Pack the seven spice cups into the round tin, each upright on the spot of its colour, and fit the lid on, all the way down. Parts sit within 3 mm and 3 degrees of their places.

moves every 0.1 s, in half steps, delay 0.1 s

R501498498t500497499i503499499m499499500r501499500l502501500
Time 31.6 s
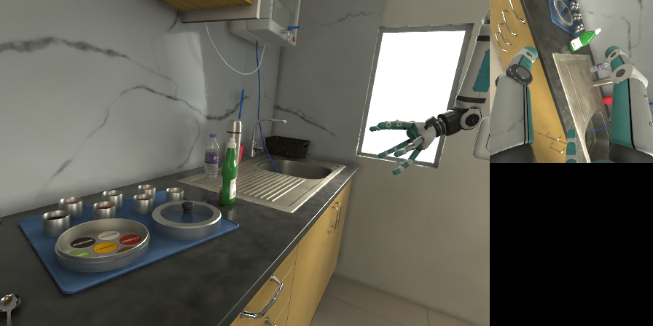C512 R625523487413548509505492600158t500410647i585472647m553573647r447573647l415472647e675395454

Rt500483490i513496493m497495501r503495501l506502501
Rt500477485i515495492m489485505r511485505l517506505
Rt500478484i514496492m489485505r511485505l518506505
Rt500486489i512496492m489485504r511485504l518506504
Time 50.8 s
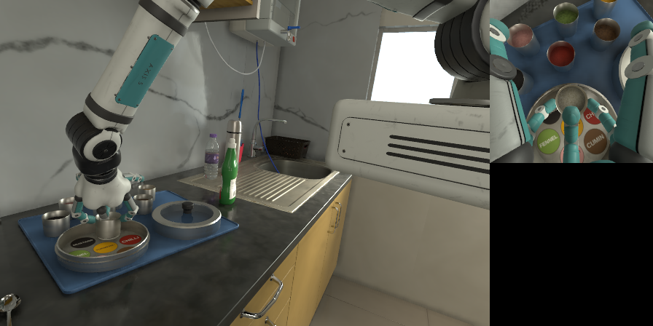C512 R428569408482582555576546455100t500382627i612464630m521527648r512483593l468489648e500436363

hold
hold
hold
R503498499500502500500m504506500l494498500
Rm504505500l495498499
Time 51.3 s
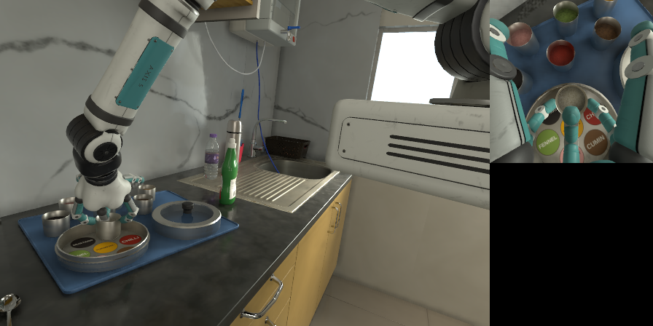C512 R428569408483582555576546455100t500382627i612464630m521528648r512483593l467489648e500437363

hold
Rm502503500l495498500
Rm500501499l497499500
Rl498500500
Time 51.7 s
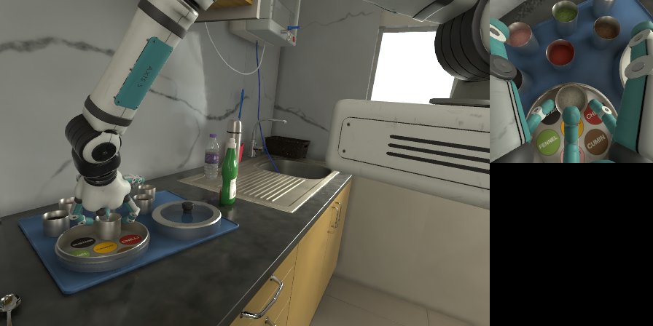C512 R428569408483582555576546455104t500382627i612464630m524532647r512483593l461487647e500437363

hold
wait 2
R504484497
R504466497
R498444504500498500500m500501500
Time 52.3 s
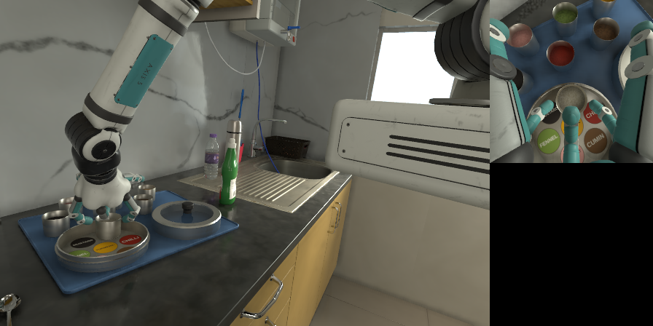C512 R428566407483582555576546455104t500382627i612464630m524532647r512483593l461487647e501434362

R492434516498498499500
R474450545496496500500
R457474572496496500500
R454494582498496499500
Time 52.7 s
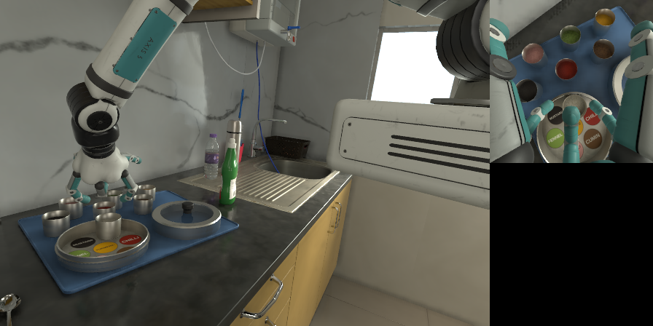C512 R422556416482583553577545456104t500382627i612464630m524533647r512483593l461487647e503431367

R459502573498496499500
R470514552
R483522532
R495522513
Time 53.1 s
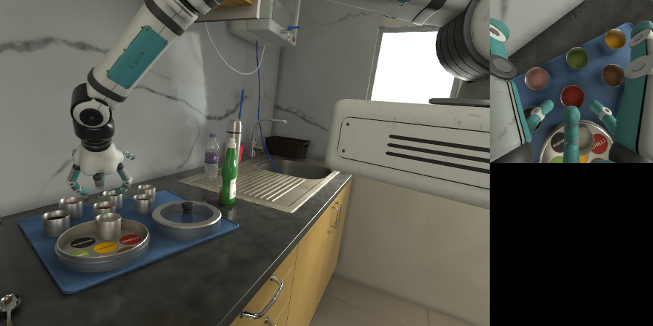C512 R415560428482584551579544456104t500382627i612464630m524533647r512483593l461487647e501441373

R501516503
R503508499
R503502499
hold
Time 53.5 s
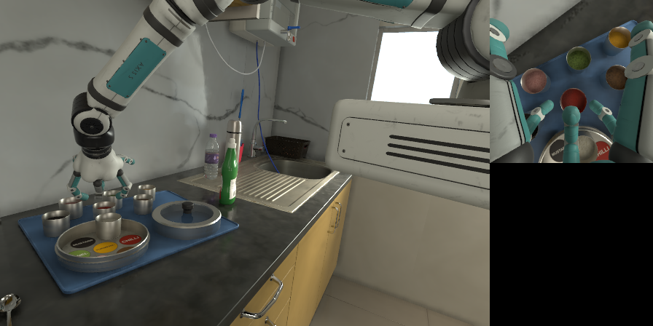C512 R414562428482584552579544457104t500382627i612464630m524533647r512483593l461487647e501443373

hold
R503498499
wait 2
R507506499
R512516499
R511526501
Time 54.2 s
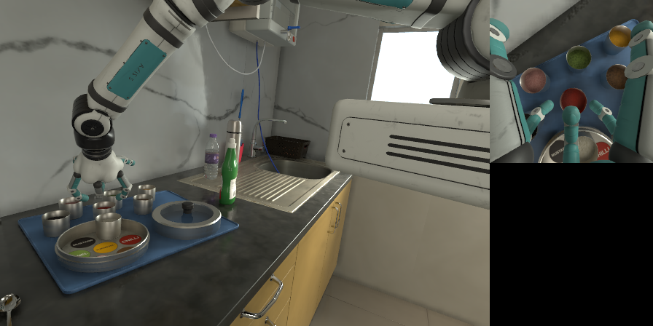C512 R415564428482584552578544456104t500382627i612464630m524533647r512483593l461487647e500444373

R506528501
R504524500
R503514499
R503506499
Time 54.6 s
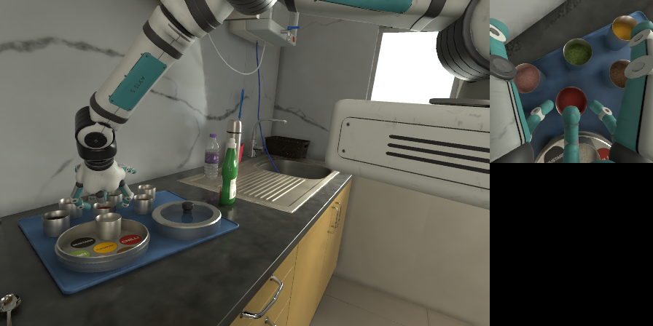C512 R416570428482584552578544456104t500382627i612464630m524533647r512483593l461487647e499448374

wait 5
R503496499
hold
hold
hold
Rm496495500l506502500
hold
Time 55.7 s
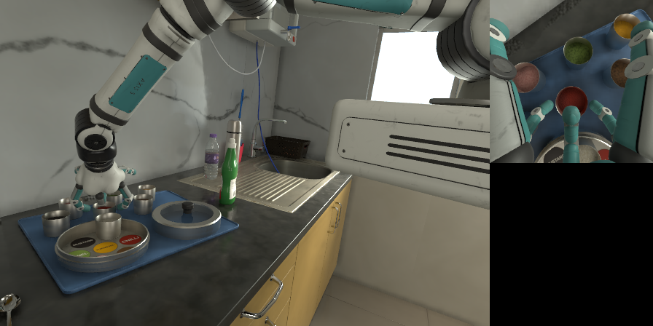C512 R415570428482584552578544457104t500382627i612464630m524533647r512483593l461487647e499448374

Rm496494500l507502500
hold
Rm496495499l505502499
Rm495493498l507503498
Rm494493498l508504498
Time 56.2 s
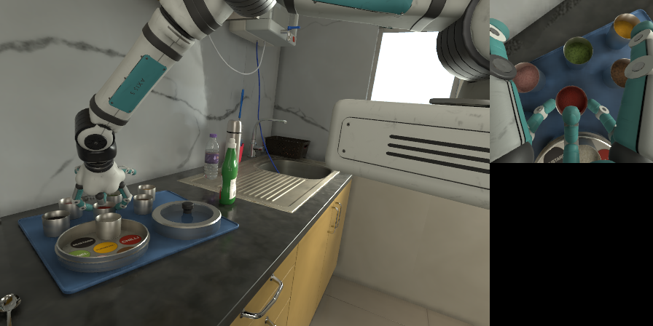C512 R415570428482584552578544457100t500382627i612464630m521528647r512483593l467489647e499448374

Rm493493497l509504498
Rm492493496l509505497
Rm491494497
hold
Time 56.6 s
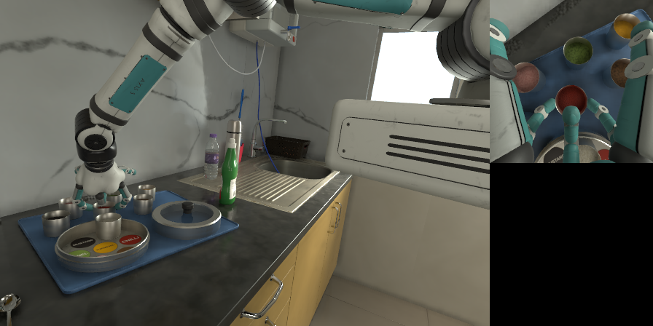C512 R415570428482584552578544457099t500382627i612464630m521527647r512483593l467488648e499448374

hold
R504480500
R504462500
R504436500
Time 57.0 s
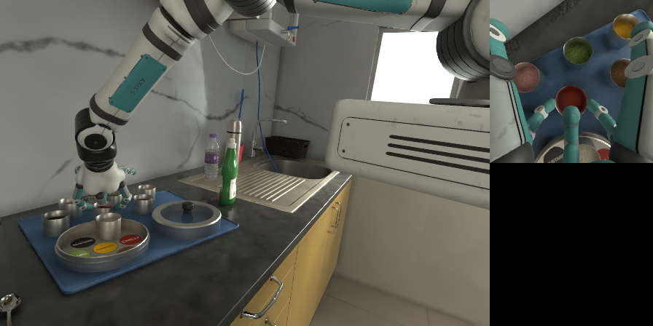C512 R415567428481584552578544457100t500382627i612464630m520528648r512483593l467489648e500445374

R510422494
R532426474502502501500
R556446450502504501500
R572470437502504501500
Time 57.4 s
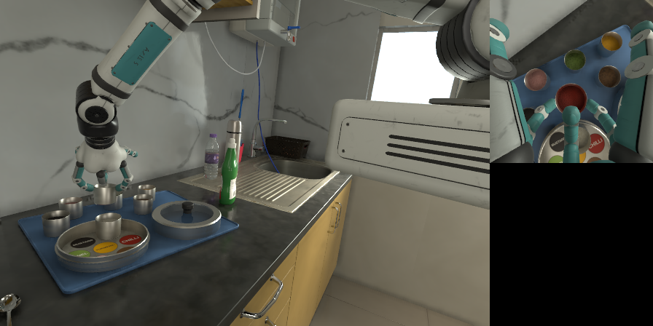C512 R420553425481583552578545456099t500382627i612464630m519528647r512483593l468489647e505429370

R579488433503504499500
R578498435503504499500
R570502442502504501500
R556510455
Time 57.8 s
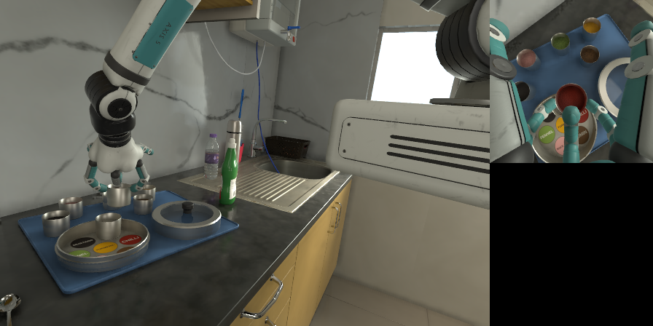C512 R435551411482582554576547455099t500382627i612464630m519528647r512483593l468489647e509418363

R539516469
R522516484
R510514494
R504510500
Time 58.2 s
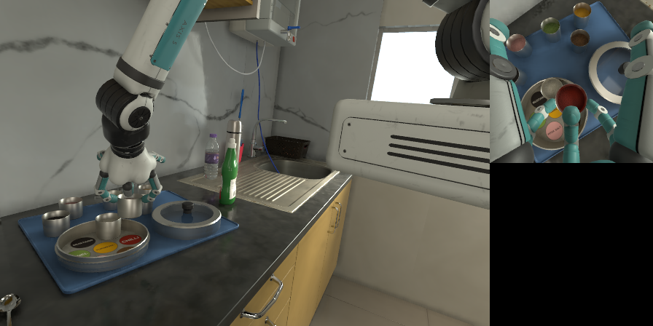C512 R442554405482582555576547455099t500382627i612464630m519528647r512483593l468489647e509418361

hold
R503500499
hold
hold
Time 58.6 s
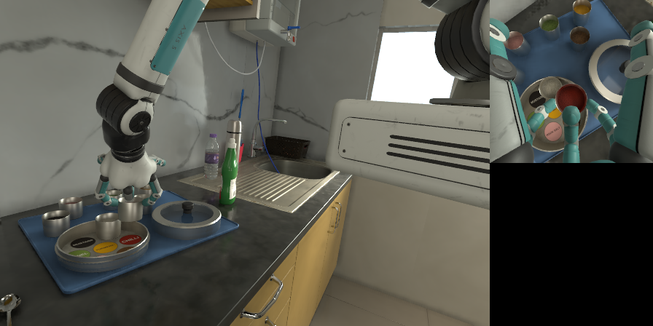C512 R442556405482582555576547455099t500382627i612464630m519528647r512483593l468489647e509419361

hold
R504510497
R506524494
R506536494
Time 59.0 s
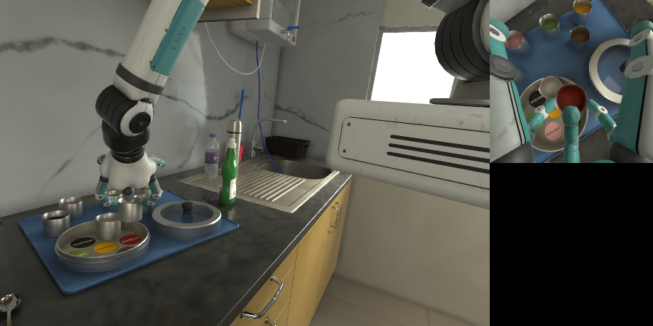C512 R442558405483582555576546455099t500382627i612464630m519528647r512483593l468489647e507421361

R504540497
R502536501
R504528502
R504520500
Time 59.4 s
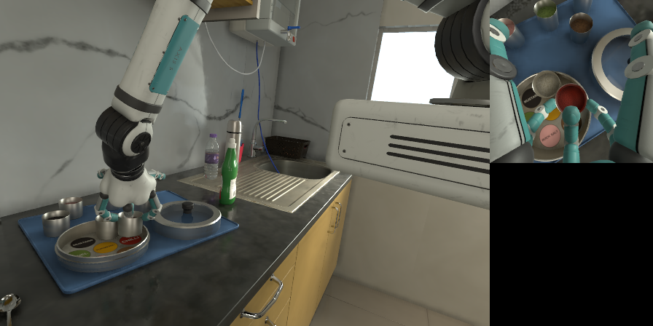C512 R442566404483582555576546455099t500382627i612464630m519528647r512483593l468489647e504427361

R503514499
hold
R503500499
hold
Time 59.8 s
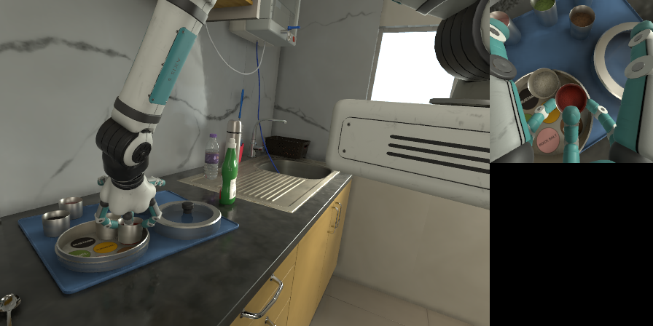C512 R442569404482582555576547455099t500382627i612464630m519528647r512483593l468489647e503428362

hold
hold
hold
Rm504505500l494498500
Rm503504499l495498499
